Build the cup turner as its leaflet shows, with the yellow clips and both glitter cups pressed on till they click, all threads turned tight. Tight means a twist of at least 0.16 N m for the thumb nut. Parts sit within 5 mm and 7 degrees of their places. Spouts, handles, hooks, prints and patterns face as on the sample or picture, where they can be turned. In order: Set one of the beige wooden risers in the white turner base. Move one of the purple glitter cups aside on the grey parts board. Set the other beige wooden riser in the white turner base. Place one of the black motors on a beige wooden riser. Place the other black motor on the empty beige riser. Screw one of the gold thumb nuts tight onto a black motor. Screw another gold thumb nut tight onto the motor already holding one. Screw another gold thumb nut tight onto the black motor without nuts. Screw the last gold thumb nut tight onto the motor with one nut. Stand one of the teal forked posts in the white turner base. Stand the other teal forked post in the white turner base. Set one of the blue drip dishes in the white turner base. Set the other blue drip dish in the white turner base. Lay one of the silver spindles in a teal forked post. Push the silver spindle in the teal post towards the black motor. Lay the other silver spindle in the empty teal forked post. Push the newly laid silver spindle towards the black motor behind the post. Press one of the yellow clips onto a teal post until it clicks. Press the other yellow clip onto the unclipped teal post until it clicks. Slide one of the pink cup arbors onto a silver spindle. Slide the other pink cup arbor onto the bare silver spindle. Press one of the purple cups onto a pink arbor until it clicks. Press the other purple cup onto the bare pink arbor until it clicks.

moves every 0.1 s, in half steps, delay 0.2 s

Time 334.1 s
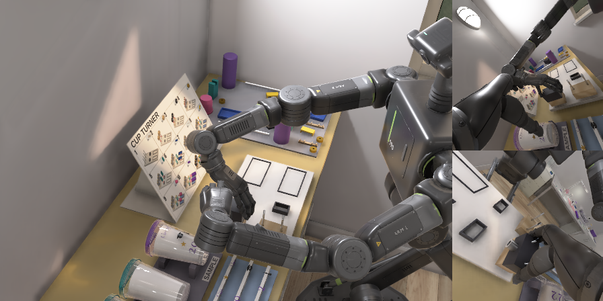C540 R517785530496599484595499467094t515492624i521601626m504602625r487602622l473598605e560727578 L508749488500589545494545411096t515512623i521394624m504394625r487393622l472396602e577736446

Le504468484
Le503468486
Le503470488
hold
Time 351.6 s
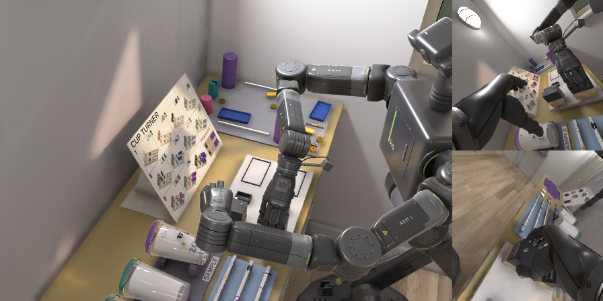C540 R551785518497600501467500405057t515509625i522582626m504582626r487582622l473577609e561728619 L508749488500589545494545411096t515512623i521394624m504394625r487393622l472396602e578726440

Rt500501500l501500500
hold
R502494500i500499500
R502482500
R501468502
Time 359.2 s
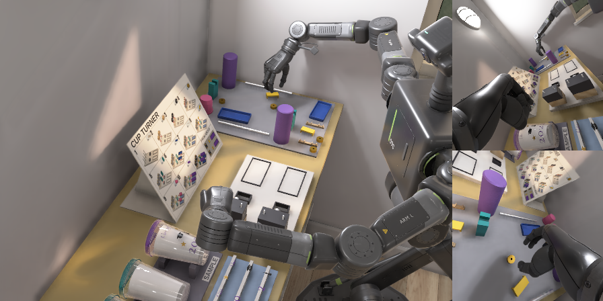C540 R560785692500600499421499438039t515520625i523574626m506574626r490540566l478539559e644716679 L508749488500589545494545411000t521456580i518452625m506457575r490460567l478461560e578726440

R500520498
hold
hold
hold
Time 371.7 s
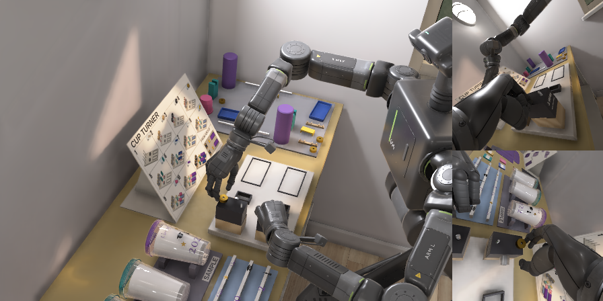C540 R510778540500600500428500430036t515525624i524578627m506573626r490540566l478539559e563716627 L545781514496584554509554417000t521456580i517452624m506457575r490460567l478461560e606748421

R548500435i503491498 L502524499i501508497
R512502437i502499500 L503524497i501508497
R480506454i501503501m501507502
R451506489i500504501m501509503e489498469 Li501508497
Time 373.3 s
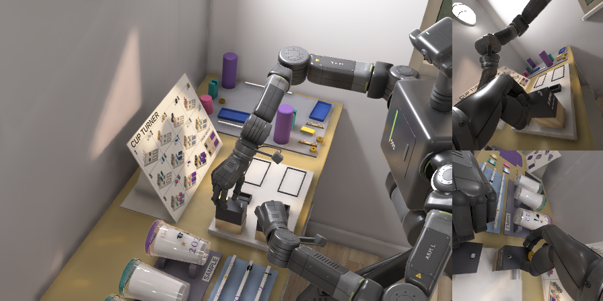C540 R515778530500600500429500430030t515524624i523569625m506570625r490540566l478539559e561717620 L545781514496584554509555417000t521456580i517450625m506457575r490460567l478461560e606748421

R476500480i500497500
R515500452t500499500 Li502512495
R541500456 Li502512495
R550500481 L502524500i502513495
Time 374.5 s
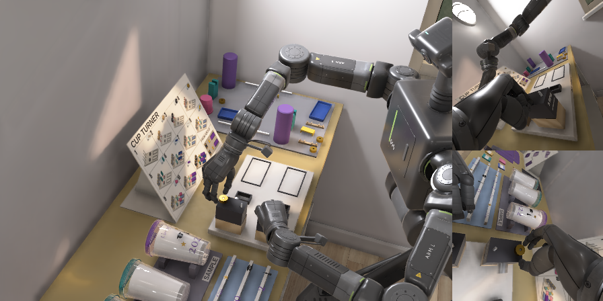C540 R508779535500600500429500429030t515524624i524570625m507569625r490540566l478539559e561717620 L545780514495584554509554417000t521456580i518453624m506457575r490460567l478461560e606748421

R507498514500464500500t501504500
R493500523500464500500
R492500517500456500500 Li501510496
R494500507500440500500t499500500
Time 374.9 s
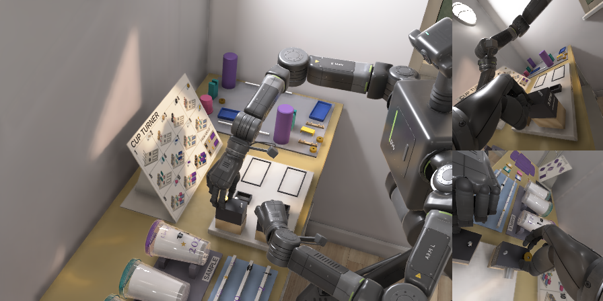C540 R512779530500600501445501416030t515524625i524570625m507569625r490540566l478539559e561719619 L545780514495584554509554417000t521456580i518453624m506457575r490460567l478461560e606748421

R498500501500424498500t500499500e498558465 Li501509496
R500498500500434500500e497558460
R500500500500462500500 Li501508497
R500500502500486500500 Li502510496
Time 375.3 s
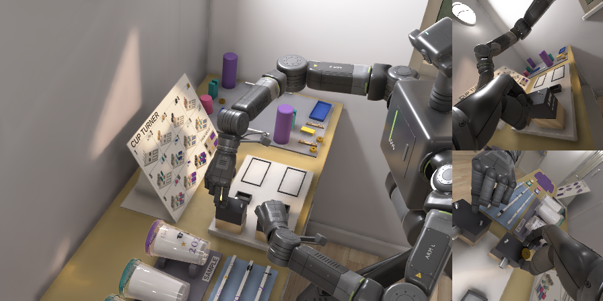C540 R511778532500600501478501402029t515525625i524569625m507569625r490540566l478539559e560725617 L545781514495584554509554417000t521456580i517453624m506457575r490460567l478461560e606748421

hold
R500500502500500500500t500506500i500494500m500494500 Li501508496
Rt500511500i500489500m500489500 Li501509496
Rt500511498i499495499m499495499 L502524500
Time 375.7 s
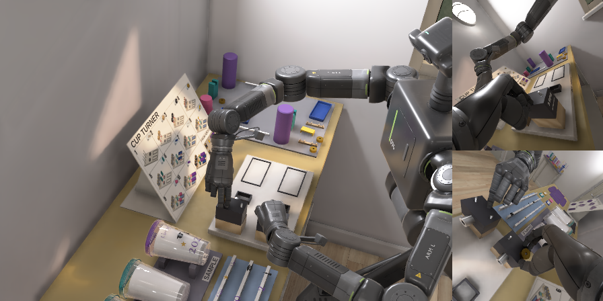C540 R511779532501600500496500400030t515524625i524569625m507569625r490540566l478539559e560730613 L545780514495584554509554417000t521456580i518452625m506457575r490460567l478461560e606748421

Rt502523491i498490496m499491495r500500497l501500498 Li502511495
Rt504536483i497486494m499484491
Rt505538481i498484493m499482491r500500497l501501497
Rt504537482i498483494m499481491r500500497 Li502512495
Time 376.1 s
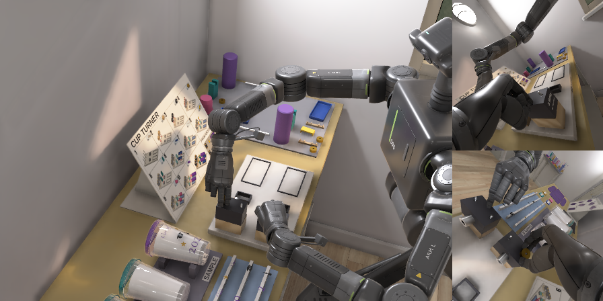C540 R511779533500600501495501400018t515530624i523562625m506564625r490540565l479539559e560730614 L545780514495584554509555417000t521456580i517451625m506457575r490460567l478461560e606748421

Rl501500498 Li502511495
Rm500481491r500500497l500500498
Ri496483493r500500497l500500498 Li502511496
Li502512495
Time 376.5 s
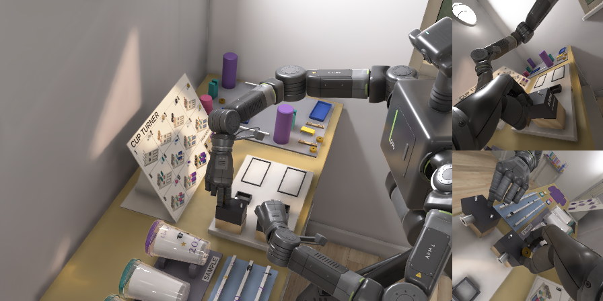C540 R511779533500600501495501400014t516532624i525561624m505563624r490540561l479540556e560730614 L545780514496584554509555417000t521456580i517452624m506457575r490460567l478461560e606748421

R500498498500502500500t503537481r500501497l500501498 Li502511496
R500498498500520500500
R500498498500540500500
R500498498500552500500r500501499l500501498 Li501510496
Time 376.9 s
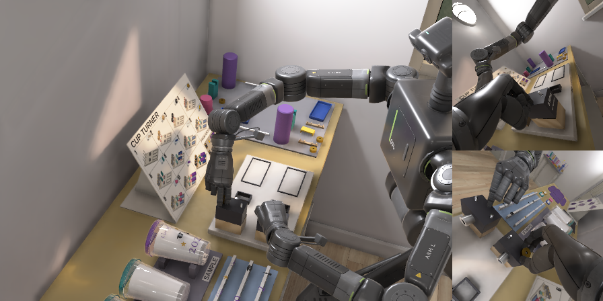C540 R511779533500600501495501400014t516532624i524561624m505562624r490540559l479540553e560730614 L545780514496584554509555417000t521456580i517452625m506457575r490460567l478461560e606748421

R499498498500554502500
R499498498500554502500t503534484i497485494m501484492r499501499 Li501509496
R499498498500554502500t501528488i497488495m501487494r499501499e501472515
R499498498500556500500t502532485i497486494m501485493 Li501508497
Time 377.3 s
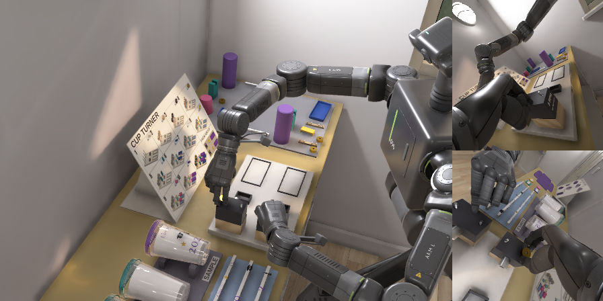C540 R511779533500600501466501406014t515532624i524561624m505562624r490542557l478542551e561728619 L545780514496584554509554417000t521456580i517453624m506457575r490460567l478461560e606748421

R498498500500556500500t502528488i497488495m500486494r500501499 Li501509496
R498498500500554500500t503532486i497486495m500484493
R498498500500554500500t505535483i497484494m499482491 Li501508497
R498498500500556500500t505537481i497483493m499481490
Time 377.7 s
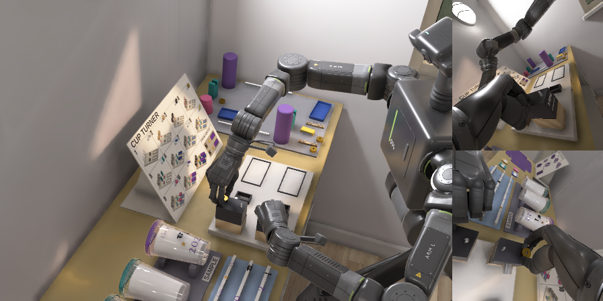C540 R511779533500600501436501424015t514532624i524561624m506564625r490543556l478542551e561724621 L545780514495584554509554417000t521456580i517453624m506457575r490460567l478461560e606748421

R498498501500556500500m499481491 Li501510496
R498496501500556500500t505537482
R498496501500556500500m501481491e493494470
R498496501500554500500
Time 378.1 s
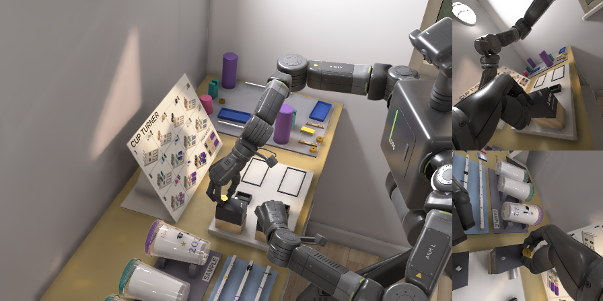C540 R511779532500600501413501451014t514532623i524561624m504563624r490543556l478542551e561723618 L545781514495584554509554417000t521456580i517452625m506457575r490460567l478461560e606748421

R498496501500554502500t504530487i497486495m501484493
R498498501500554500500t503526490i497489496m500486494
R498498501500556500500 Li502511496
R498498501500556500500e493496451
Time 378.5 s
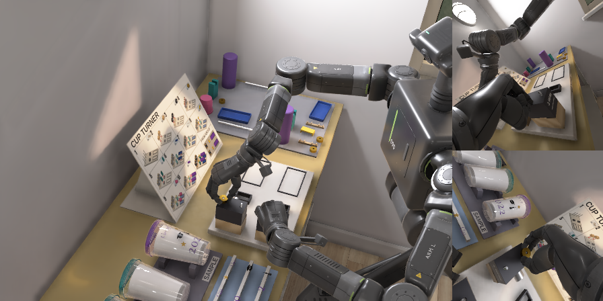C540 R511779532500600500401500485015t514532624i524561624m506563625r490543556l478542551e559723612 L545781514496584554509554417000t521456580i517451625m506457575r490460567l478461560e606748421

R500498502500550500500
R500496502500534500500 Li501509496
hold
Li501509496
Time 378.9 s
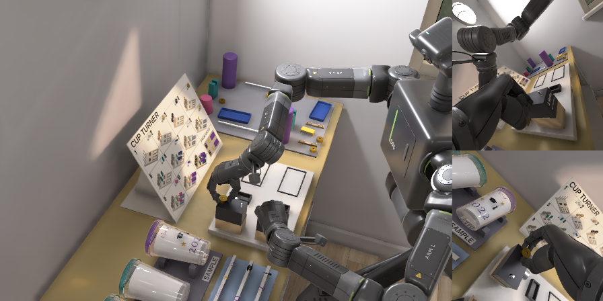C540 R511779532500600500402500521016t514532624i524561625m506564625r490543556l478542551e558723603 L545781514495584554509554417000t521456580i517452624m506457575r490460567l478461560e606748421

Rt504527489 Li502511495
hold
hold
Li502513495
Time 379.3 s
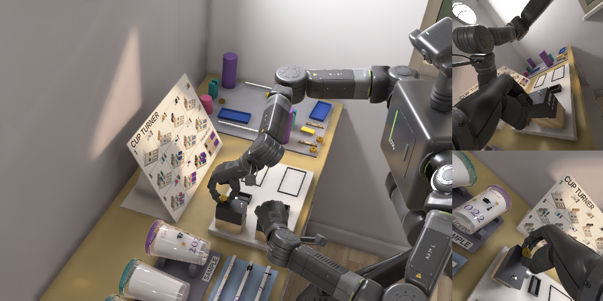C540 R511779532500600500404500527016t514532624i524561625m506564625r490543556l478542551e558724602 L545780514496584554509555417000t521456580i517451625m506457575r490460567l478461560e606748421

R497496503
Li502512495
hold
Rt505531487i497486495m499484493
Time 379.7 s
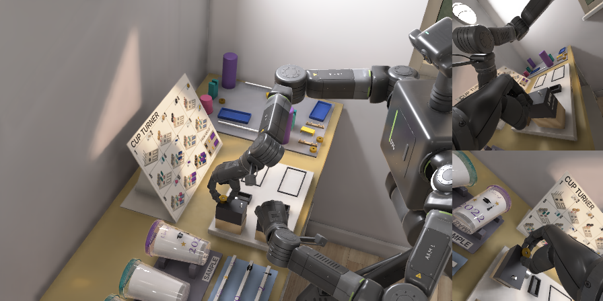C540 R511779532500600500404500527016t514532624i524561625m506564625r490543556l478542551e558724602 L545781514496584554509555417000t521456580i517452625m506457575r490460567l478461560e606748421

Rt506534484i497484494m499483491
Rt506538481i497483493m499481490
Rt502520493i498491497m500490496
Rt499500500i499500500m500500501 Li502512495
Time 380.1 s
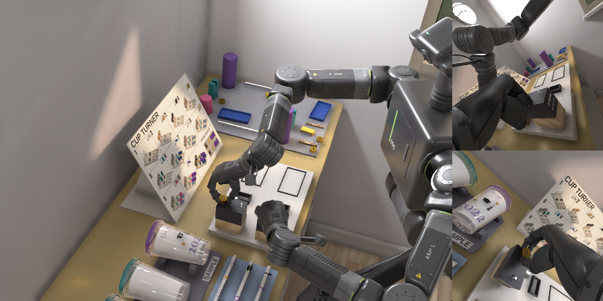C540 R511779532501600500404500527015t515532624i524561625m506563625r490543556l478542551e558724602 L545780514495584554509555417000t521456580i517452625m506457575r490460567l478461560e606748421

Rt499499500i499501500m500502500
Rt499499500i500502500
Rt500499500i500502500m501503500
Rt500499499i500503500m501503500
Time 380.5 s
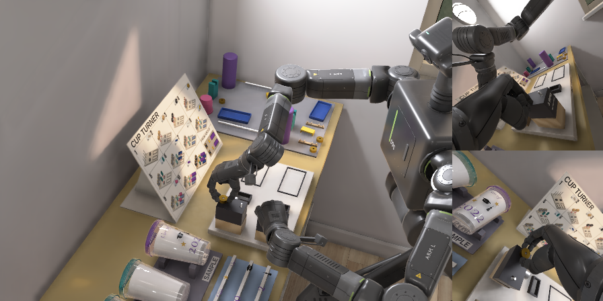C540 R511779532500600500404500527020t515529624i524563625m506564625r490543556l478542551e558724602 L545780514495584554509555417000t521456580i517452625m506457575r490460567l478461560e606748421

Rt500495499i500506500m500505500r500499504l500499503
Rm500503500r500499503
Rt500497500i500503500r500498507l501498506
Rr500499504l500499503 Li502512495
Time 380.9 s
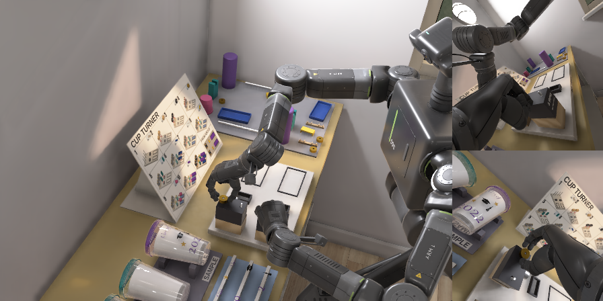C540 R510778533500600500404500527027t514526624i524567625m506569625r490542557l478541552e558723602 L545780514495584554509555417000t521456580i517452625m506457575r490460567l478461560e606748421

R500500502500480500500t501500501
R500500502500442498500r500500502l500500502
R499500504500410498500r500500502e509494576 Li502513495
R501500504500396500500r500500502
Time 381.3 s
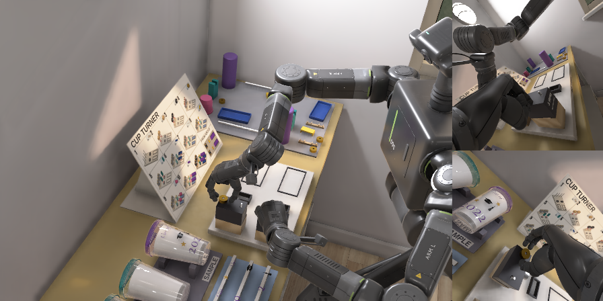C540 R510778532500600501402500520030t515524624i524569625m506569625r490541562l478540556e558723602 L545781514495584554509555417000t521456580i517451625m506457575r490460567l478461560e606748421

R501500502500394500500r500500502l501500502
R502500500500392498500e514496555 Li502511496
R509498496498414500500e510486537
R525496489496452501500r500499501e507486524
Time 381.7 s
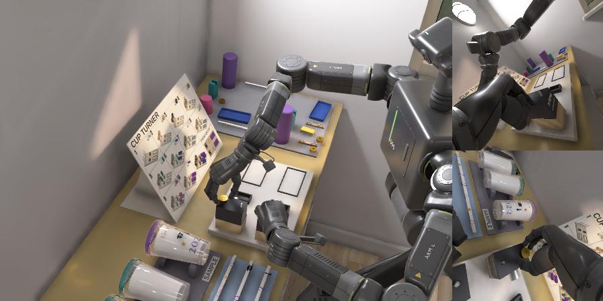C540 R511779533501600502411501455030t515524625i524569625m506569625r490541565l478540558e560723616 L545780514495584554509554417000t521456580i517454624m506457575r490460567l478461560e606748421

R520500503
R485498531
R454500541500500498500
R451500515m500496499
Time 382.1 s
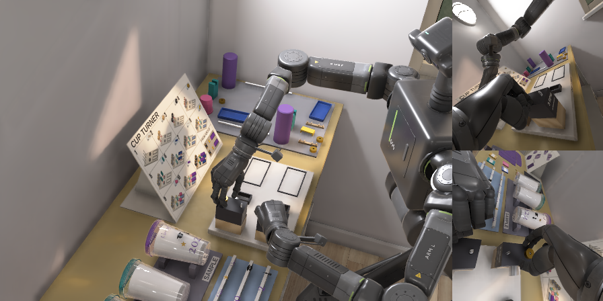C540 R514778532500600500428500430032t515524625i524569625m506572626r490540566l479540559e561721621 L545780514495584554509554417000t521456580i517452625m506457575r490460567l478461560e606748421

R481502477i499497500
R518500451i499499500
R542500458
R551498485
